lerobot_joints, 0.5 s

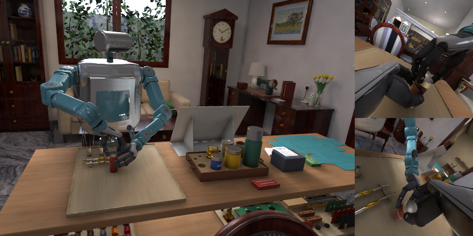R joints 89 25 -88 52 121 -71 -76, 587 -138 922, 1 0 -100, -9 100 0, 32, tips 16 24 124, 23 70 125, 6 71 125. L joints 52 8 -69 66 2 -9 122, 587 -130 879, 8 -95 -31, -100 -9 0, 31, tips 15 -24 124, 24 -69 126, 7 -70 125. Torso joints 295. Base. Camera 1592 -426 1391, -82 50 -28, 50 86 6
{"right_j1.pos": 88.9, "right_j2.pos": 25.0, "right_j3.pos": -88.1, "right_j4.pos": 52.2, "right_j5.pos": 120.6, "right_j6.pos": -71.3, "right_j7.pos": -76.0, "right_grip.pos": 33, "right_thumb_x.pos": 16.4, "right_thumb_y.pos": 23.7, "right_thumb_z.pos": 123.9, "right_index_x.pos": 23.5, "right_index_y.pos": 70.4, "right_index_z.pos": 125.2, "right_middle_x.pos": 6.0, "right_middle_y.pos": 70.5, "right_middle_z.pos": 124.7, "left_j1.pos": 51.9, "left_j2.pos": 8.0, "left_j3.pos": -68.5, "left_j4.pos": 66.5, "left_j5.pos": 2.2, "left_j6.pos": -8.9, "left_j7.pos": 121.7, "left_grip.pos": 32, "left_thumb_x.pos": 15.3, "left_thumb_y.pos": -23.8, "left_thumb_z.pos": 124.2, "left_index_x.pos": 23.9, "left_index_y.pos": -69.3, "left_index_z.pos": 125.6, "left_middle_x.pos": 6.6, "left_middle_y.pos": -69.6, "left_middle_z.pos": 125.0, "t1.pos": 295.2, "forward.pos": 0.0, "left.pos": 0.0, "turn_left.pos": 0.0}

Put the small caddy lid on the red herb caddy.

{"right_j1.pos": 88.6, "right_j2.pos": 25.0, "right_j3.pos": -88.1, "right_j4.pos": 52.1, "right_j5.pos": 120.5, "right_j6.pos": -71.1, "right_j7.pos": -76.2, "right_grip.pos": 18, "right_thumb_x.pos": 16.4, "right_thumb_y.pos": 39.7, "right_thumb_z.pos": 120.9, "right_index_x.pos": 22.0, "right_index_y.pos": 60.6, "right_index_z.pos": 123.0, "right_middle_x.pos": 6.1, "right_middle_y.pos": 62.9, "right_middle_z.pos": 122.1, "left_j1.pos": 51.8, "left_j2.pos": 8.0, "left_j3.pos": -68.5, "left_j4.pos": 66.5, "left_j5.pos": 2.2, "left_j6.pos": -8.9, "left_j7.pos": 121.7, "left_grip.pos": 17, "left_thumb_x.pos": 18.3, "left_thumb_y.pos": -43.7, "left_thumb_z.pos": 119.2, "left_index_x.pos": 22.7, "left_index_y.pos": -58.8, "left_index_z.pos": 123.1, "left_middle_x.pos": 6.1, "left_middle_y.pos": -60.4, "left_middle_z.pos": 121.9, "t1.pos": 295.2, "forward.pos": 0.0, "left.pos": 0.3, "turn_left.pos": 0.0}
